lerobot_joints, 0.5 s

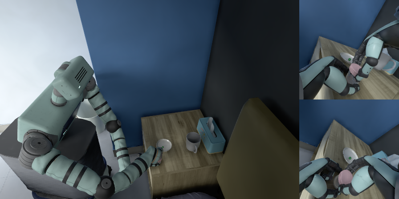R joints 90 31 -73 71 94 -48 -8, 625 50 523, 0 0 -100, 27 96 0, 35, tips 12 15 105, 20 62 106, 6 63 105. L joints 65 -2 -60 49 93 132 -34, 622 49 493, 94 16 -29, 16 -99 0, 19, tips 13 -17 104, 13 -59 105, 5 -37 56. Torso joints 25. Base. Camera 719 -598 1546, -15 74 -65, 98 17 -3
{"right_j1.pos": 90.3, "right_j2.pos": 31.0, "right_j3.pos": -73.5, "right_j4.pos": 71.3, "right_j5.pos": 94.5, "right_j6.pos": -47.6, "right_j7.pos": -7.9, "right_grip.pos": 43, "right_thumb_x.pos": 12.3, "right_thumb_y.pos": 15.2, "right_thumb_z.pos": 104.5, "right_index_x.pos": 20.2, "right_index_y.pos": 61.9, "right_index_z.pos": 105.5, "right_middle_x.pos": 5.7, "right_middle_y.pos": 62.9, "right_middle_z.pos": 105.5, "left_j1.pos": 65.3, "left_j2.pos": -1.5, "left_j3.pos": -60.1, "left_j4.pos": 48.9, "left_j5.pos": 93.1, "left_j6.pos": 131.6, "left_j7.pos": -34.0, "left_grip.pos": 23, "left_thumb_x.pos": 12.8, "left_thumb_y.pos": -16.9, "left_thumb_z.pos": 104.4, "left_index_x.pos": 12.8, "left_index_y.pos": -59.5, "left_index_z.pos": 105.5, "left_middle_x.pos": 4.9, "left_middle_y.pos": -36.5, "left_middle_z.pos": 55.6, "t1.pos": 25.0, "forward.pos": 0.0, "left.pos": 0.0, "turn_left.pos": 0.0}

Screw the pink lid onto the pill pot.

{"right_j1.pos": 89.6, "right_j2.pos": 28.6, "right_j3.pos": -71.0, "right_j4.pos": 66.0, "right_j5.pos": 102.2, "right_j6.pos": -51.9, "right_j7.pos": -20.6, "right_grip.pos": 25, "right_thumb_x.pos": 12.9, "right_thumb_y.pos": 27.1, "right_thumb_z.pos": 102.6, "right_index_x.pos": 19.5, "right_index_y.pos": 56.7, "right_index_z.pos": 104.5, "right_middle_x.pos": 5.8, "right_middle_y.pos": 56.8, "right_middle_z.pos": 103.7, "left_j1.pos": 65.3, "left_j2.pos": -1.5, "left_j3.pos": -60.1, "left_j4.pos": 48.8, "left_j5.pos": 93.1, "left_j6.pos": 131.5, "left_j7.pos": -33.8, "left_grip.pos": 5, "left_thumb_x.pos": 12.9, "left_thumb_y.pos": -25.1, "left_thumb_z.pos": 103.3, "left_index_x.pos": 13.7, "left_index_y.pos": -51.2, "left_index_z.pos": 104.1, "left_middle_x.pos": 5.9, "left_middle_y.pos": -37.5, "left_middle_z.pos": 53.6, "t1.pos": 25.0, "forward.pos": 0.2, "left.pos": 0.0, "turn_left.pos": 0.0}
